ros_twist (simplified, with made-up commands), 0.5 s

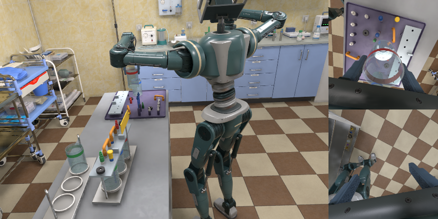R 281 -386 340, 0 0 -100, 0 -100 0, 110. L 474 279 256, 0 0 -100, 63 78 0, 71. Base. Camera -787 995 731, 71 -53 -46, -62 -78 -5

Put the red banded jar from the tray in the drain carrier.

right_twist: {linear: {x: 0.000, y: 0.000, z: 0.000}, angular: {x: 0.00, y: 0.00, z: 0.00}}
right_gripper: {position: 0.110}
left_twist: {linear: {x: -0.102, y: 0.199, z: 0.066}, angular: {x: 0.00, y: -0.01, z: 0.00}}
left_gripper: {position: 0.068}
cmd_vel: {linear: {x: 0.000, y: 0.000}, angular: {z: 0.000}}
